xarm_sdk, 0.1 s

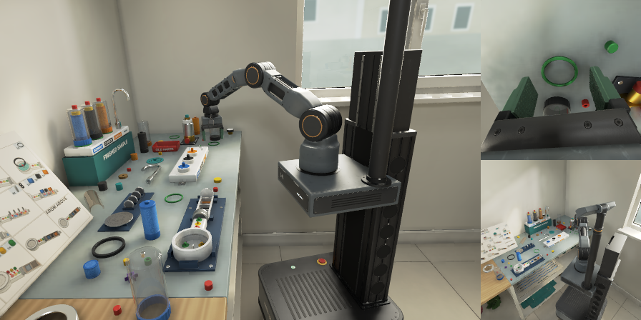R 387 -492 40, 1 0 -100, 100 5 1, 77. Base. Camera 529 909 427, -18 -92 -35, -98 21 -4
arm.set_servo_cartesian([387.4, -492.3, 39.9, 179.7, 0.0, 92.6])
arm.set_gripper_position(696)
base.move(0.0, 0.0, 0.0)

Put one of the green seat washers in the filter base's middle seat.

arm.set_servo_cartesian([384.5, -484.4, 28.9, 179.7, 0.1, 92.7])
